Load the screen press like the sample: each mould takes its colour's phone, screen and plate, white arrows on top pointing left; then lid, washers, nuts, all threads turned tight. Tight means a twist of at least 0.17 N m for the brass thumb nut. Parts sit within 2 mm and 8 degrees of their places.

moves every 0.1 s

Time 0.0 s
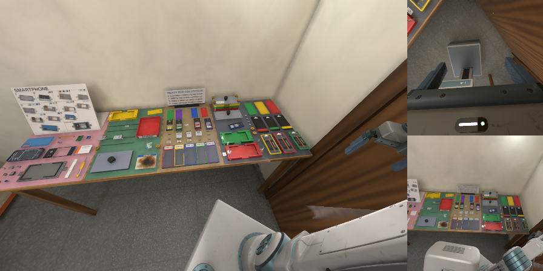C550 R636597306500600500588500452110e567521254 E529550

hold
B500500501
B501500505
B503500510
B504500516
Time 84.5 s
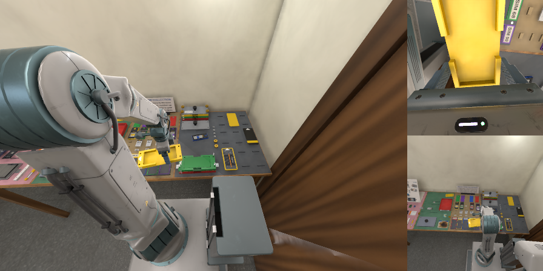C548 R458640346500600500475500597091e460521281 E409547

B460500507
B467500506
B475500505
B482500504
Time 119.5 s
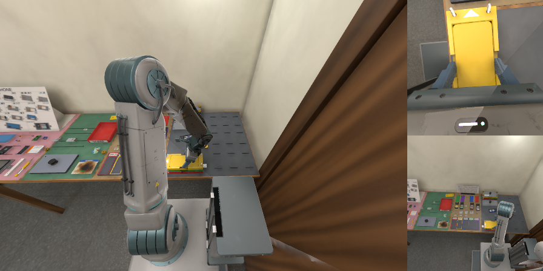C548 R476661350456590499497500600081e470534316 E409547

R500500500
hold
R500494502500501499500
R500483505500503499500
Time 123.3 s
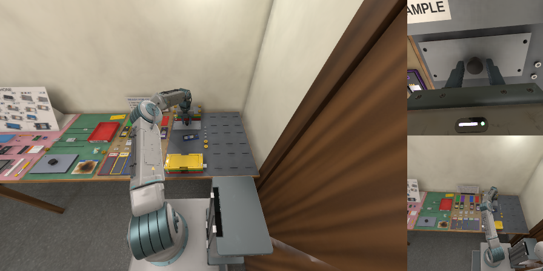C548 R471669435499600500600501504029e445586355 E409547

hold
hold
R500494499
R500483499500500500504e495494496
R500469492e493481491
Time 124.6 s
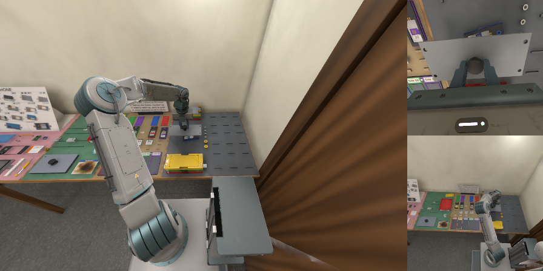C548 R473646396500600500600500504029e433550327 E409547

R503500438e498470461
R503500439e503471461
R503501441e505474462
R503502448
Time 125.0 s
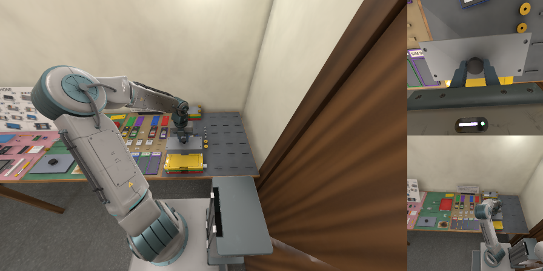C548 R474646373500600500600500504029e434537310 E409547

R503503456
R502504468
R501505480
R500504490
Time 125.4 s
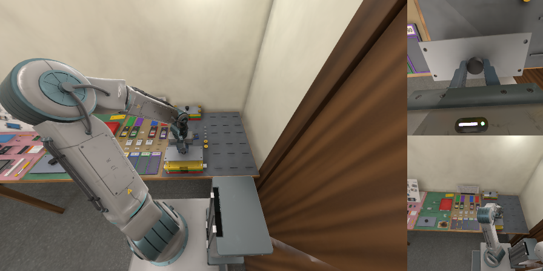C548 R475649356500600500600500504029e437532302 E409547

R500501496
hold
hold
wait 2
R500500499
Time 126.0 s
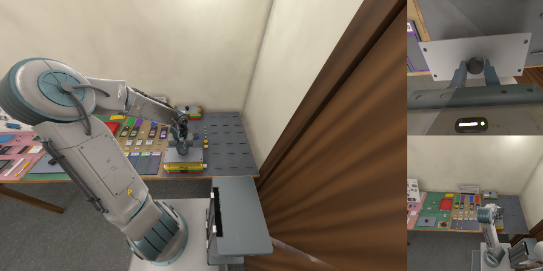C548 R475649355500600500600500504029e437532301 E409547

R500500497
R501500495
R501500495
R501500495
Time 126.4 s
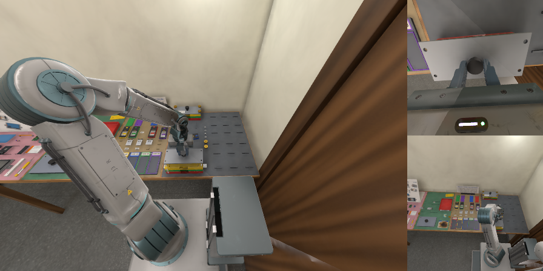C548 R476650353500600500600500504029e438531301 E409547

R500500495500500501500
R500500495
R501501495
R501502496
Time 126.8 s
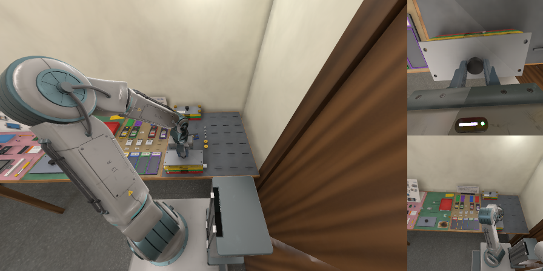C548 R476650351499600500600501504029e439530300 E409547

R500503497
R500504499
R500504500
R500504500
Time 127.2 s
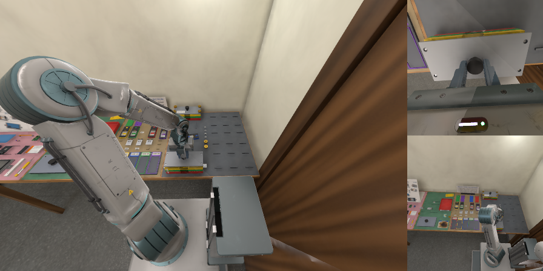C548 R476652350499600500600501504029e439531301 E409547

R500504500
R500504500
R500504500
R500504499
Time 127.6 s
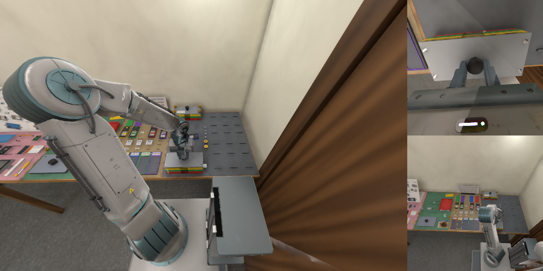C548 R476654350499600500600501504029e439532303 E409547

R500504500
R500503500
hold
hold
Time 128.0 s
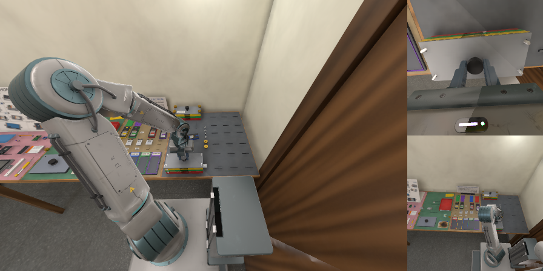C548 R476656350499600500600501504029e439532304 E409547

R500499500
hold
R500500500500500500510
R500500500500500500508
hold
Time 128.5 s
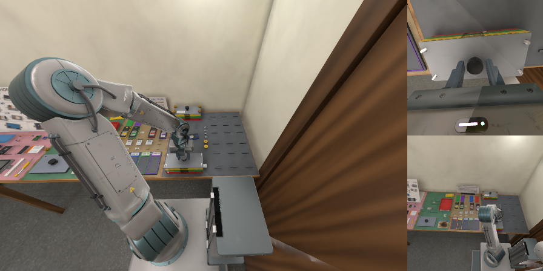C548 R476656350499600500600501504039e439532304 E409547

hold
R500495500
R500485500
R504478511e499497492
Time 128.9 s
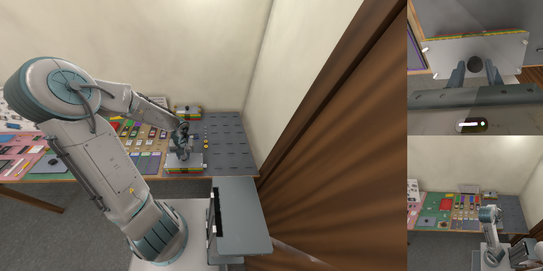C548 R476654350499600500600501504037e439531302 E409547

R511478530e496506511
R517484547500500500482e496515529
R520491555
R521496555
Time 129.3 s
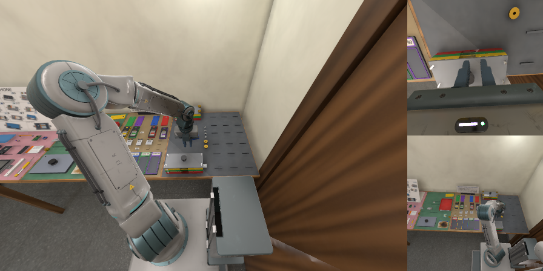C548 R481646365499600500600501504019e438536311 E409547

R521498556
R521499556
R521500556
R520501556e514533540
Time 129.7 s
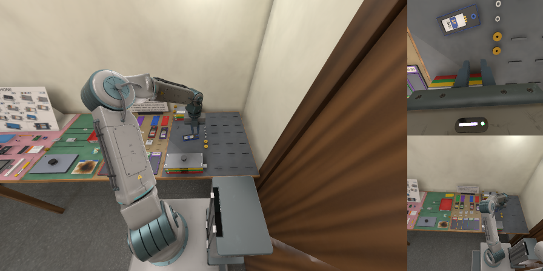C548 R491645392499600499600501504019e443548330 E409547

R520503556
R520508556
R521513554
R519521549
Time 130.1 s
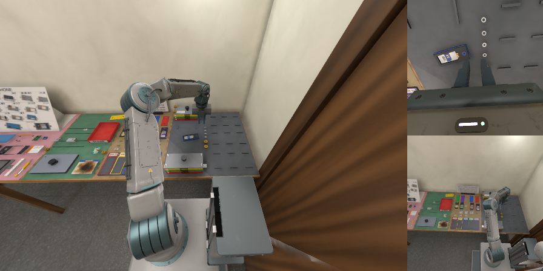C548 R500648416499600499600501504019e452565346 E409547

R515530542
R511535531
R506534519
R503528510
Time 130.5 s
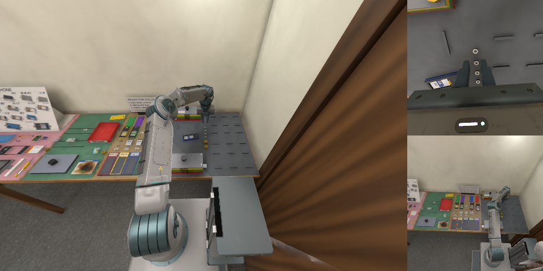C548 R504661428499600499600501504019e462582356 E409547

R501519504501500499500
R501511501
R499504500
Re496502500
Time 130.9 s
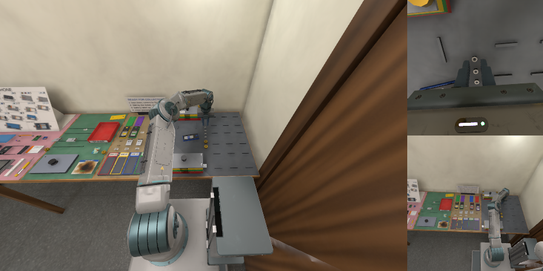C548 R505668430500600500600500504019e463585357 E409547

hold
hold
hold
R500505499
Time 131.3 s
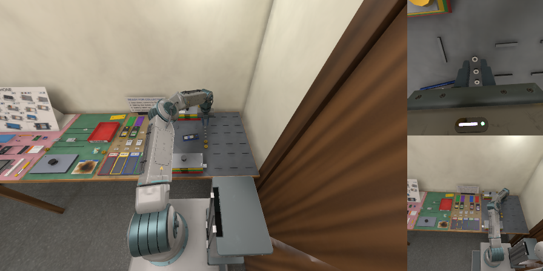C548 R505668430500600500600500504019e462585357 E409547

R500510499
R500513499
R500511500
R500510500
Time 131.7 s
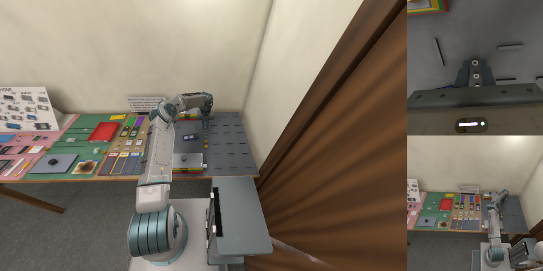C548 R505673430500600500600500504019e462587358 E409547

R500508500
R500505499
hold
hold
hold
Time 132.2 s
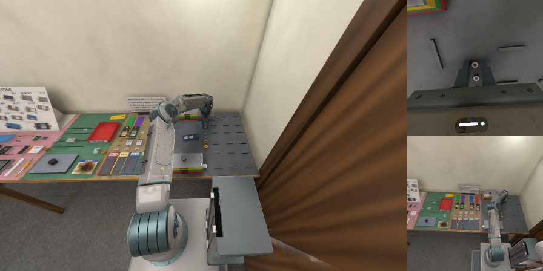C548 R505675430500600500600500504019e462588358 E409547

R500499500500500500489
hold
hold
R500500500
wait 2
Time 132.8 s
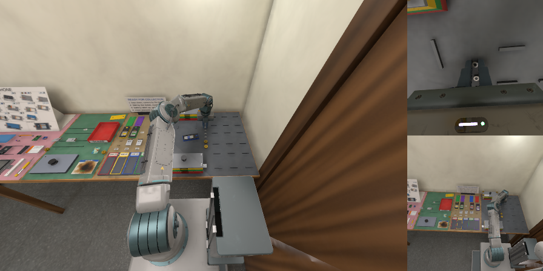C548 R505675430500600500600500504011e462588358 E409547

R500488499
R498474496
R490459487
R481454476
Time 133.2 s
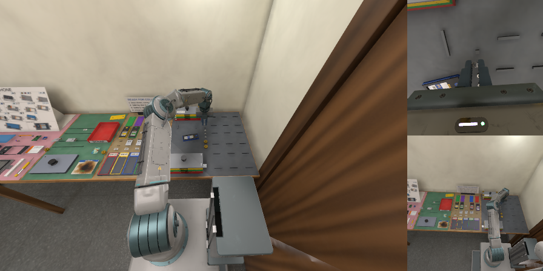C548 R502662426500600500600500504011e459581355 E409547

R472460463e463453472
R466472454
R461484450
R460491447
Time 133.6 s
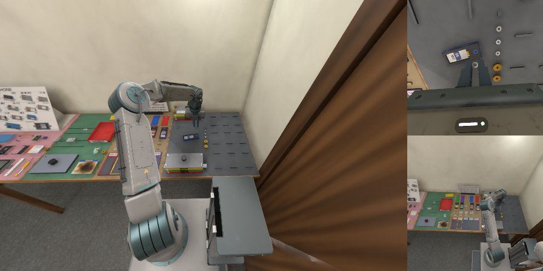C548 R487652407500600501600500504011e444561341 E409547

R460497446
R460499446e470470458
R460500446e473474457
R460501447
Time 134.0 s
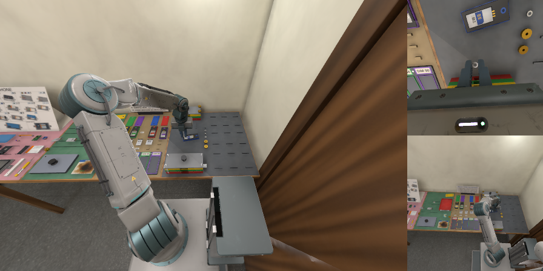C548 R471651384500600501600500504011e432547323 E409547

R461502448
R463502450
R468503456
R475504465
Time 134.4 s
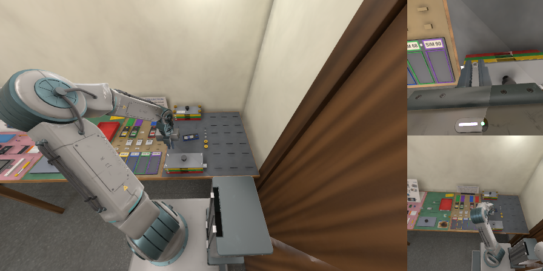C548 R456652364500600501600500504011e427537305 E409547

R483506477e493495482
R489506486
R495504494
hold
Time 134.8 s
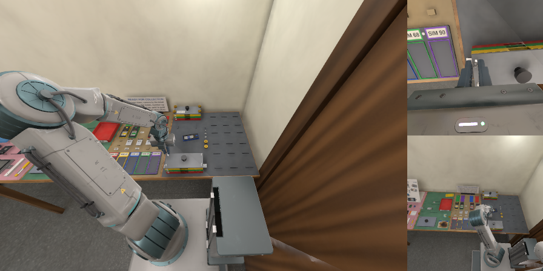C548 R452654358500600500600500504011e425536299 E409547

hold
R500500500
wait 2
R500501499
R500503498
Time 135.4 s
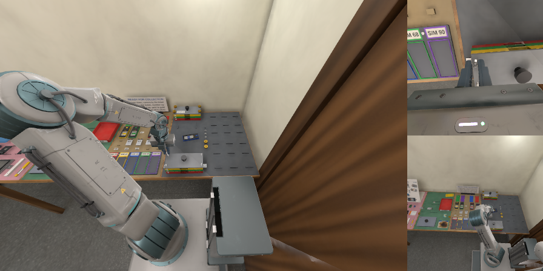C548 R452654358500600500600500504011e425536299 E409547

R500504498
R500505498
R500505498
R500505499
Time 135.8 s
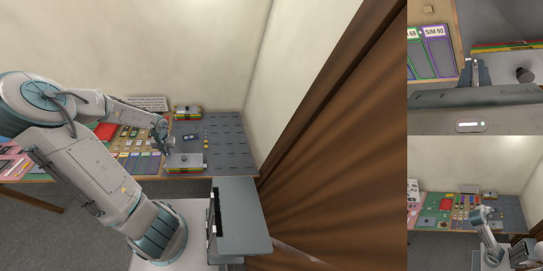C548 R452656357500600500600500504011e425536300 E409547

R500505500
R500505500
R500505500
R500505500
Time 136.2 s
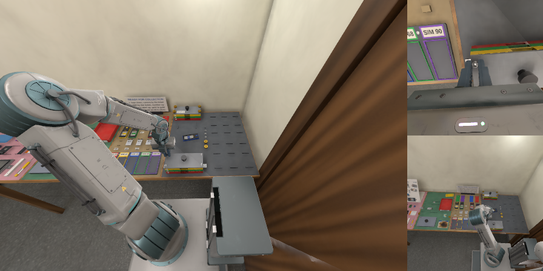C548 R452659357500600500600500504011e425537302 E409547

R500504500
hold
hold
R500500500499500500509
hold
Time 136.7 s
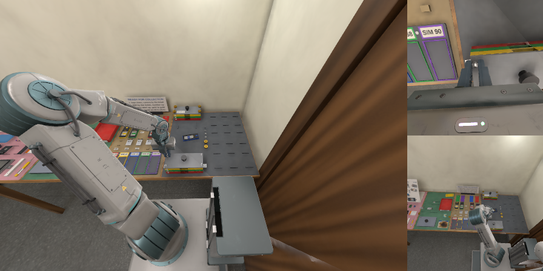C548 R452659357500600500600500504011e424538303 E409547

hold
hold
R500498501
R501489501
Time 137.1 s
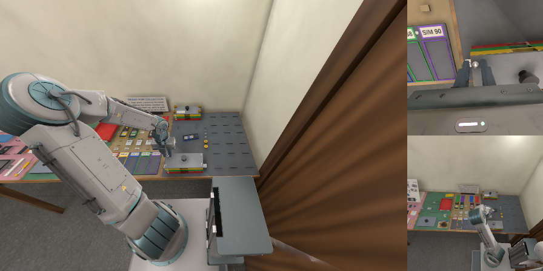C548 R452659357500600499600500504020e424538303 E409547

R504479505
R517477520
R531482537
R539489547
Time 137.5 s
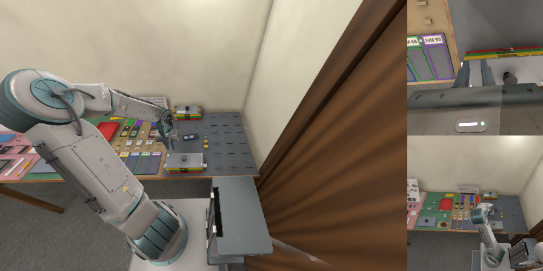C548 R457651364500600499600500504020e428537305 E409547

R540494549501500500500
R540497549e512523544
R541499549
R541501550
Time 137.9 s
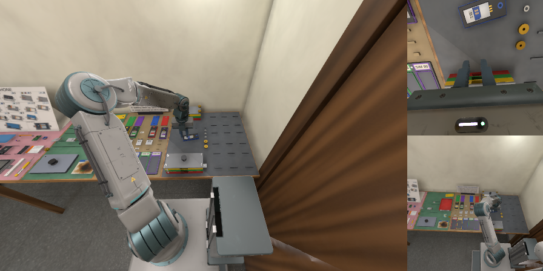C548 R474649384500600500600500504020e433547324 E409547

R541501549
R541504549
R540509548
R537517545
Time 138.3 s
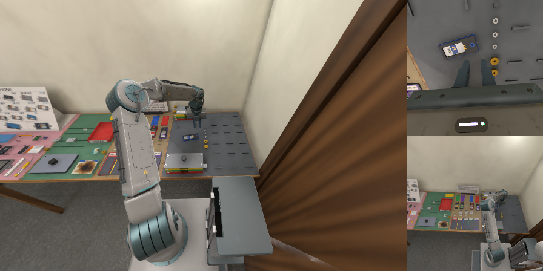C548 R494651408500600499600500504020e446560342 E409547

R533525540
R523531530
R514532518e514530517
R506525509
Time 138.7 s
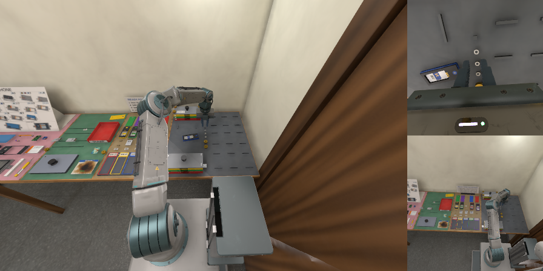C548 R504663421500600499600500504020e457576353 E409547

R502517503
R500509501
hold
hold
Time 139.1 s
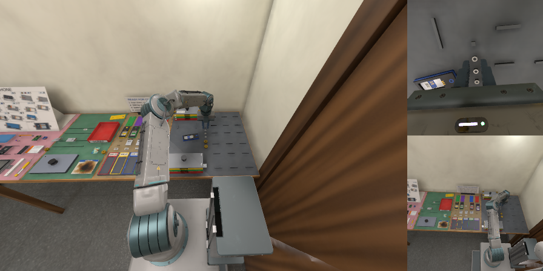C548 R505668422500600500600500504020e458579354 E409547

hold
hold
R500505499
R500510499
R500512499
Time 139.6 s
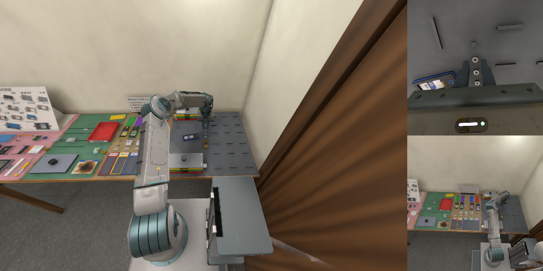C548 R505670422500600500600500504020e458579355 E409547

R500511500
R500510500
R500508500
R500504500
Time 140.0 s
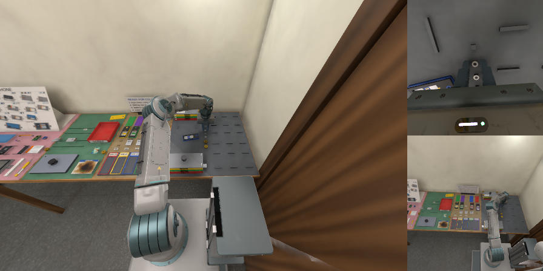C548 R505674422500600500600500504020e458582356 E409547

hold
R500500500
hold
R500500500500500500488
hold
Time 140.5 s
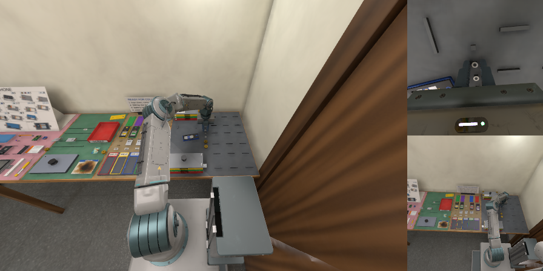C548 R505674422500600500600500504011e458582356 E409547

hold
hold
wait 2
R499489499
R498476497
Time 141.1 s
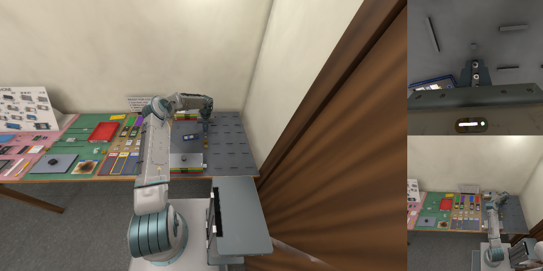C548 R505672422500600500600500504011e458581355 E409547

R493462488
R486455478e479463480
R477460467e471459473
R471470458e469458467
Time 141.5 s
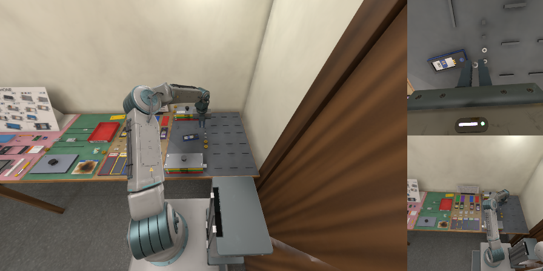C548 R498655411500600500600500504011e450566347 E409547

R468482452e469461463
R466489449
R465495448
R465499448
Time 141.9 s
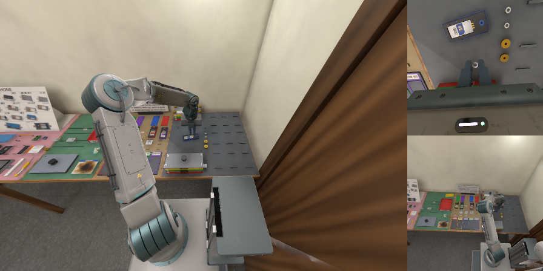C548 R483651389500600501600500504011e439550330 E409547

R465500448
R465500448e481476457
R465500448
R465501449
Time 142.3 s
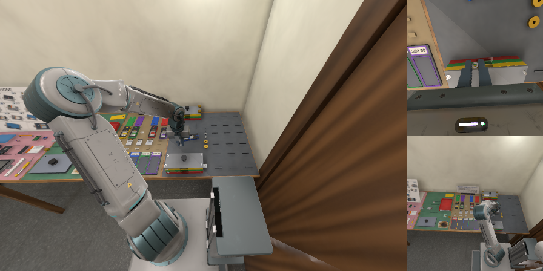C548 R470651370500600501600500504011e432539311 E409547

R467502450499500500500
R469502453
R473503460
R479504468e497493473
